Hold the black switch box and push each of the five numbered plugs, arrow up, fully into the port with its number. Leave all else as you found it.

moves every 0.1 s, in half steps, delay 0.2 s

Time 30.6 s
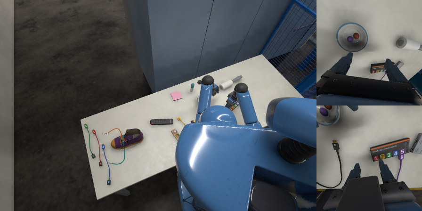C561 R621791408501600503583497556056e640752331 L592790429533594509577468556094e560765351

R402500478498506502500 L396500499511500509500
R400500477498506502500 L396500499509500509500
R402500476498504502500 L398500499507498507500
R402498478498504500500 L398502497506498505500
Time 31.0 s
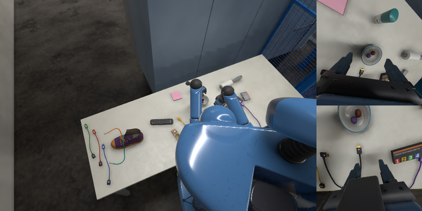C561 R599791403500600502585499553056e630750330 L569791429526595519579468553094e554767345

R414500479 L410500497
R431498485 L428500496500500502500
R461500490 L458500498
R486500497
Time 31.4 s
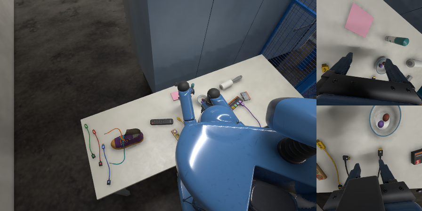C561 R576791397501600500587499550056e618744331 L545790429523595523579468552094e547767344

hold
hold
L500500500
hold
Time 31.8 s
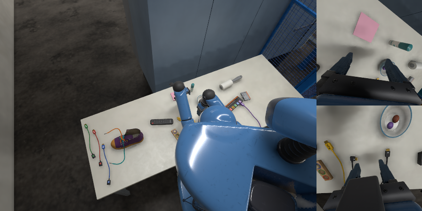C561 R573791397500600501586499550056e617744331 L541791429522595523579469552094e547767344

R498500498
R498498498 L498500498
hold
L500498500
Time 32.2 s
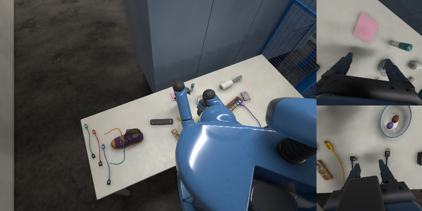C561 R573791397500600501586499550056e617744331 L541791429522595523579469552094e547767344

hold
R500500500498502500500
B499501503
R500500500500500500500 B496506515
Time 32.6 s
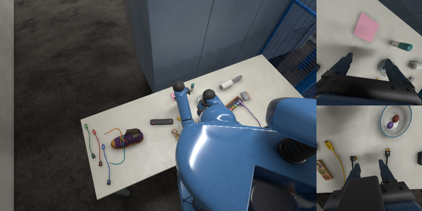C561 R573791397500600501586500550056e617744331 L541791428522595523579469552094e547767344

R498500498 B490512533
B486517546
B484519550
B486518545
